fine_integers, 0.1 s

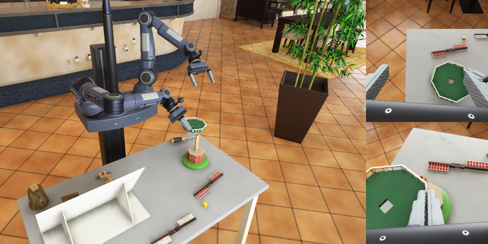R 490 223 221, 69 33 -65, 44 -90 0, 2. L 394 381 421, 77 -5 -64, -7 -100 0, 110. Base. Camera 1480 -535 1018, -69 50 -52, 56 83 5
48953,22250,22097,-26237,-6062,-12177,184,39439,38066,42140,28178,-940,13224,11000,0,0,0

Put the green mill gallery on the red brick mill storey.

53215,20741,22197,-26173,-6069,-12159,26,39442,38048,42141,28190,-947,13223,11000,-1,0,0
